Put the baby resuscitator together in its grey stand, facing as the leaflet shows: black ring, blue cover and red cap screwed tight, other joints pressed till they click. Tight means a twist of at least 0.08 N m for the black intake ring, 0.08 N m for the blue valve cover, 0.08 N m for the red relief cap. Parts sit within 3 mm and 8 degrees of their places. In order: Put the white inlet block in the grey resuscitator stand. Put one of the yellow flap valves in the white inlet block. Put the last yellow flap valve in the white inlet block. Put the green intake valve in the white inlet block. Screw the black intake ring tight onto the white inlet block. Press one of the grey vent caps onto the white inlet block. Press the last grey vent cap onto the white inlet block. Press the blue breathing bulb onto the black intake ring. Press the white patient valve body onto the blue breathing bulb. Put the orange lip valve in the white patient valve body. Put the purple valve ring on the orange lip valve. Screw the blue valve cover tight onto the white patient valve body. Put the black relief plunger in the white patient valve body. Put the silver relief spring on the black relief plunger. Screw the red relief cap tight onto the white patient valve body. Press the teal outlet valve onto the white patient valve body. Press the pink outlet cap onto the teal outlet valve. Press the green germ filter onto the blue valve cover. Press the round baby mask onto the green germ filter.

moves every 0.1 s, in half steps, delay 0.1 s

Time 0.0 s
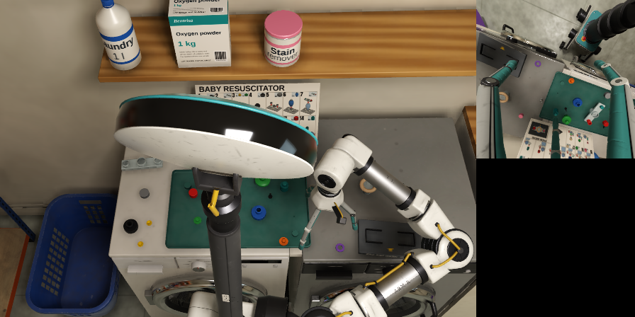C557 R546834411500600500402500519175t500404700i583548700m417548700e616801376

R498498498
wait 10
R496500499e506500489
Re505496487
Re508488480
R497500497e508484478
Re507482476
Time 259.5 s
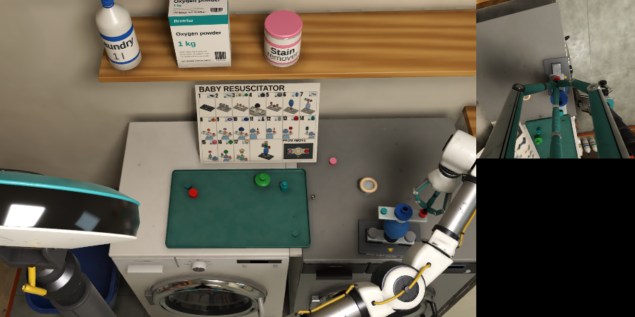C557 R622829419500600500431500428001t500496699i509505699m495504699e575781346

R494508496500504500500
R496506496500524500500
R496502498500546500500
R498500498502560500500
R498498498500566500500
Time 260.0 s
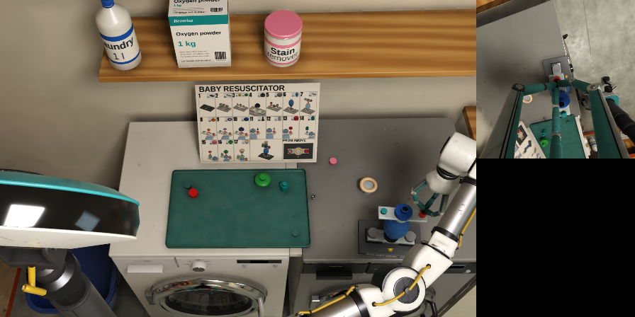C557 R622831419500600500423500437001t500496699i509505699m495504699e575782345

R498498496500568500500
R496498494500568500500
R496498494500566500500t501505498i486494494
R497498492500566500500
R500500494500568500500
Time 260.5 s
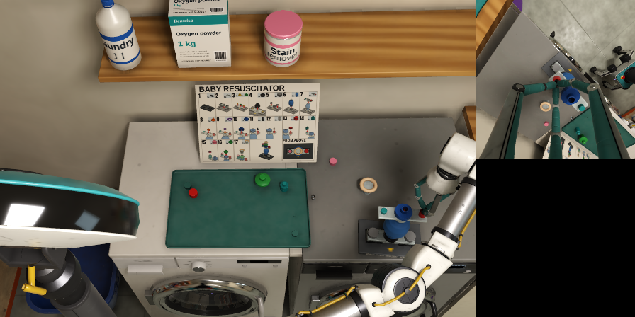C557 R622831419500600500401500483001t500496699i509505699m495504699e575783345

R500500496500568500500
R498498496500568500500
R496498496500562500500
R496498496500544500500
R496498496
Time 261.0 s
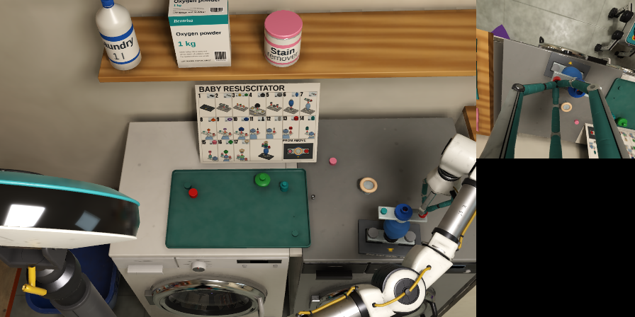C557 R622832418500600500406500534001t500496699i508505699m495503699e575783345

hold
hold
hold
R496504496
R496510496t500504499i490495496m508498497
Rt500501500i497498499m503499499
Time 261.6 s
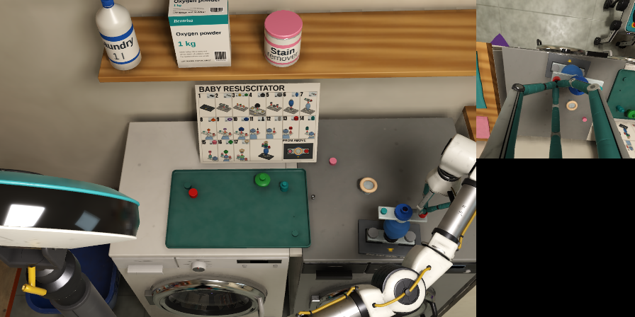C557 R622832418500600500410500543001t500496699i508505699m495503699e575783345

Rt500499500i501500500m499500500
Rt500499500i501501500m499501500
Rt500498500i501501500m498501500
Rt500498500i501501500m498501500
Rt500493500i504503500m495503500
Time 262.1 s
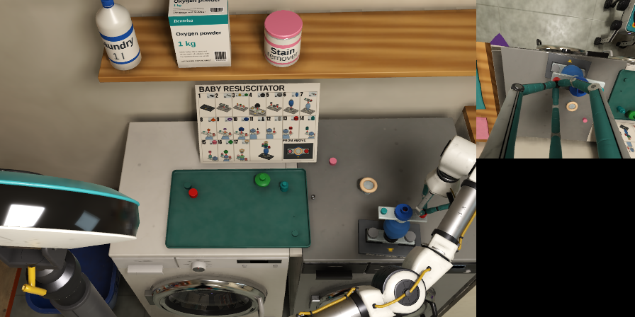C557 R622834418500600500410500543005t500494699i510506699m493504699e575784345

Rt500492500i505503500m494503500
Ri503501500
Rt500497500i500499500
Ri499499500
hold
hold
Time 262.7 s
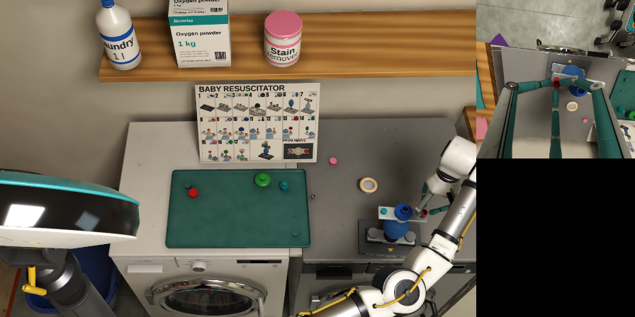C557 R622834418500600500410500543018t500484699i514508699m486508699e575784345

R496478498
R492458503t500499500i501501500m499501500
R473450520500496498500
R453460539500492498500t500499500
R434492563500488498500
R423522578500486500500
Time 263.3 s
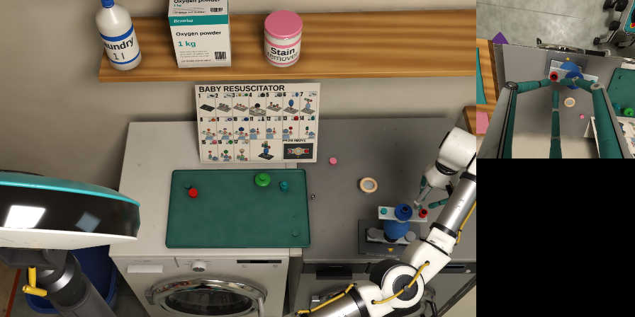C557 R619827422500600500409500541021t500483699i515509699m485509699e574781348

R414548586500486500500
R408558591500484500500e470516562
R402562591500484500500
R400562589502484500500
R395566580502482502500
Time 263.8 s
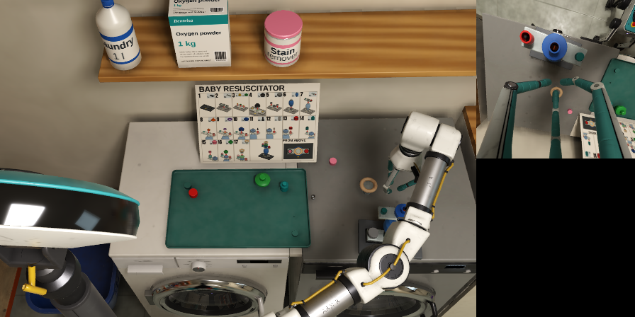C557 R601837441501600499405501530021t500483699i515509700m485509699e568784360

R391570568502482502500
R385574552502482502500
R380576539502482500500
R376576527502482500500
R375578517500484500500
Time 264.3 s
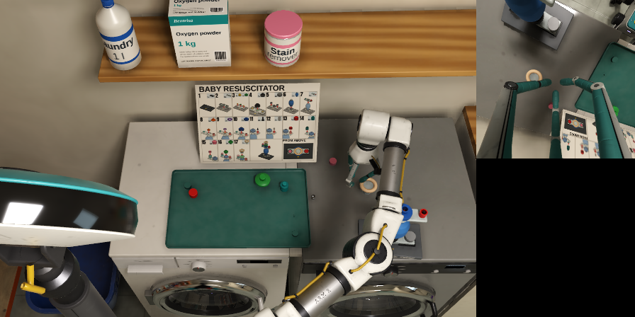C557 R577853457500600500401501517021t500483699i515509700m485509699e563792368

R382578508500484502500
R394580506500486502500
R422578504500490502500
R448574502500494502500
R476560500
